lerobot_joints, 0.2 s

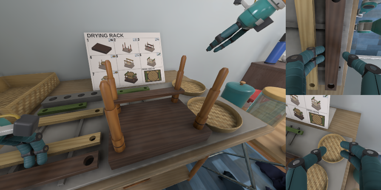R joints 27 79 -8 104 81 -63 94, 521 -406 217, 60 22 -77, 35 -94 0, 29, tips 0 -24 146, 12 23 147, -12 23 147. L joints 62 61 -71 129 -110 81 -99, 317 172 38, 1 -4 -100, -100 0 -1, 39, tips 0 29 145, 12 -27 147, -12 -27 147. Torso joints 487. Base. Head -16 33. Camera 194 -24 264, 81 -23 -55, -27 -96 0
{"right_j1.pos": 26.8, "right_j2.pos": 79.2, "right_j3.pos": -8.2, "right_j4.pos": 104.3, "right_j5.pos": 80.5, "right_j6.pos": -62.7, "right_j7.pos": 94.1, "right_grip.pos": 23, "right_thumb_x.pos": 0.0, "right_thumb_y.pos": -23.7, "right_thumb_z.pos": 145.6, "right_index_x.pos": 11.5, "right_index_y.pos": 22.8, "right_index_z.pos": 146.6, "right_middle_x.pos": -11.5, "right_middle_y.pos": 22.8, "right_middle_z.pos": 146.6, "left_j1.pos": 61.8, "left_j2.pos": 61.1, "left_j3.pos": -70.8, "left_j4.pos": 128.6, "left_j5.pos": -110.2, "left_j6.pos": 81.1, "left_j7.pos": -99.3, "left_grip.pos": 31, "left_thumb_x.pos": 0.0, "left_thumb_y.pos": 28.5, "left_thumb_z.pos": 145.1, "left_index_x.pos": 11.5, "left_index_y.pos": -27.0, "left_index_z.pos": 146.8, "left_middle_x.pos": -11.5, "left_middle_y.pos": -27.5, "left_middle_z.pos": 146.5, "t1.pos": 486.7, "forward.pos": 0.0, "left.pos": 0.0, "turn_left.pos": 0.0, "pan.pos": -15.6, "tilt.pos": 33.2}

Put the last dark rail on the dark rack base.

{"right_j1.pos": 26.8, "right_j2.pos": 79.2, "right_j3.pos": -8.2, "right_j4.pos": 104.3, "right_j5.pos": 80.5, "right_j6.pos": -62.7, "right_j7.pos": 94.1, "right_grip.pos": 24, "right_thumb_x.pos": 0.0, "right_thumb_y.pos": -23.9, "right_thumb_z.pos": 145.6, "right_index_x.pos": 11.5, "right_index_y.pos": 23.2, "right_index_z.pos": 146.7, "right_middle_x.pos": -11.5, "right_middle_y.pos": 23.2, "right_middle_z.pos": 146.7, "left_j1.pos": 61.0, "left_j2.pos": 60.7, "left_j3.pos": -71.3, "left_j4.pos": 128.0, "left_j5.pos": -111.4, "left_j6.pos": 80.5, "left_j7.pos": -99.5, "left_grip.pos": 31, "left_thumb_x.pos": 0.0, "left_thumb_y.pos": 27.8, "left_thumb_z.pos": 145.1, "left_index_x.pos": 11.5, "left_index_y.pos": -26.8, "left_index_z.pos": 146.8, "left_middle_x.pos": -11.5, "left_middle_y.pos": -26.9, "left_middle_z.pos": 146.5, "t1.pos": 486.8, "forward.pos": -0.1, "left.pos": -0.1, "turn_left.pos": 0.0, "pan.pos": -15.6, "tilt.pos": 33.2}
